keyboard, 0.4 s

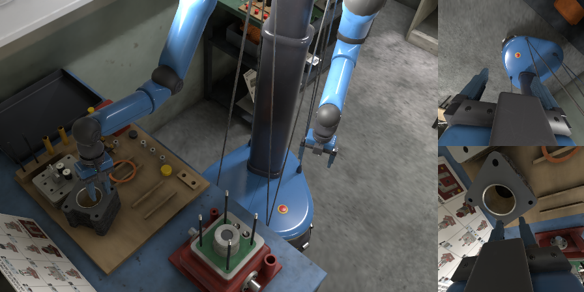R -327 1111 717, 0 98 -21, 79 13 61, 34. L 365 1260 963, 0 100 0, -94 0 35, 94. Base. Camera 2040, 2 78 63, 100 -2 0

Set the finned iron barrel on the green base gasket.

R> a33 f4 w11 i10 e10 l1
